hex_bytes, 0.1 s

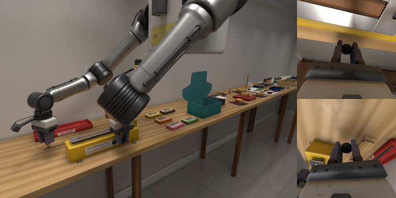R -439 379 676, 0 100 0, -91 0 41, 27. L -118 400 717, -1 100 0, 80 0 60, 25. Base. Camera 461, 0 27 96, 100 -1 0

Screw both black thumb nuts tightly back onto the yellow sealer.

7DD78D7478138016EDFFB81280D72F800800800FFE800800800
